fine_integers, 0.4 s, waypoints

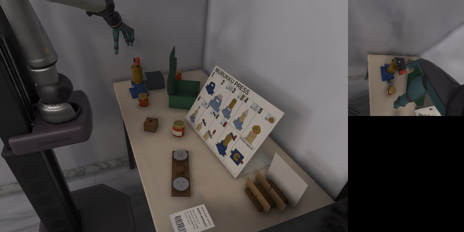R 349 293 324, 0 0 -100, 65 76 0, 96, tips 15 -12 123, 24 106 124, 6 106 125, -10 40 66, -22 39 59. Base. Camera 213 -826 731, 27 76 -59, 94 -33 1
34912,29260,32445,10935,29424,-7,9600,1511,-1231,12288,2408,10580,12410,650,10642,12504,-1014,4005,6616,-2167,3940,5942,0,0,0

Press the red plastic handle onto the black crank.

done
